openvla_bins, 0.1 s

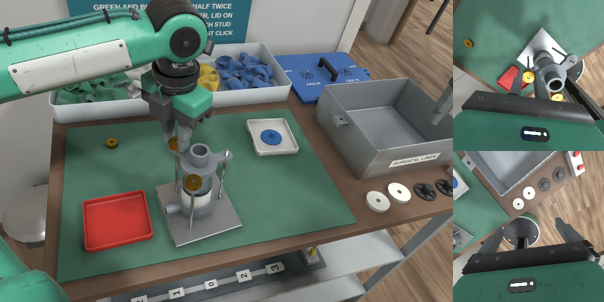R 429 -50 579, -12 69 72, 98 17 -1, 110. L -89 -20 582, -11 69 72, 80 49 -35, 23. Base. Camera 591, 12 -69 -72

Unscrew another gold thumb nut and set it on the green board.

128 128 128 128 128 128 255 128 128 128 131 98 96 30 128 128 128
